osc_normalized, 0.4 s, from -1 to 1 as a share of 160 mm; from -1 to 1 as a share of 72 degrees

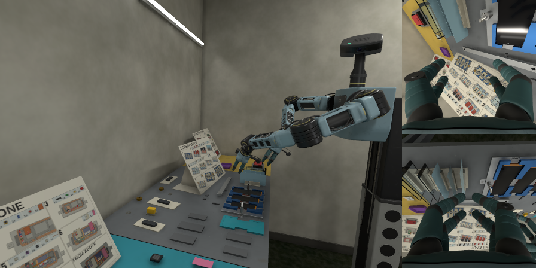R 442 -131 167, 49 3 -87, 0 100 3, 10, tips 19 -13 131, 19 13 131, -19 13 131, -19 -13 131. L 583 0 173, 28 -67 -69, 24 74 -62, 82, tips 18 49 131, 19 -49 131, -19 -49 131, -19 49 131. Base. Camera 430 1224 521, 30 -94 -15, -95 -31 2

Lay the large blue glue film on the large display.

[0.049, -0.063, -0.216, 0.004, -0.029, 0.004, 0.80, 0.000, 0.000, 0.000, 0.000, 0.000, 0.000, 0.000, 0.000, 0.000, 0.000, 0.000, 0.000, 0.000, 0.000, 0.000, 0.000, 0.000, 0.000, -0.47, 0.000, 0.000, 0.000, 0.000, 0.000, 0.000, 0.000, 0.000, 0.000, 0.000, 0.000, 0.000, 0.000, 0.000, 0.000]
